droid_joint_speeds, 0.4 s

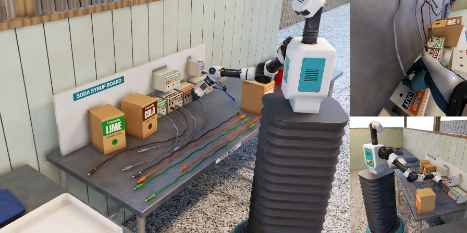R joints 15 46 63 69 -50 -105, 487 -594 59, 45 -48 -76, 51 83 -22, 3, tips 17 34 125, 16 59 126, 7 45 63, -10 43 56, -22 42 51. Torso joints 432. Base. Camera 433 1684 1053, 7 -89 -44, -100 -8 1

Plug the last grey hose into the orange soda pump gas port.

[0.03, 0.00, -0.03, 0.02, -0.02, -0.05, 1.00, 0.002, 0.027, -0.016, 0.006, -0.028, -0.018, 0.000, 0.000, 0.000, 0.000, 0.000, 0.000, 0.000, 0.000, 0.000, 0.000, 0.000, 0.000, 0.000]
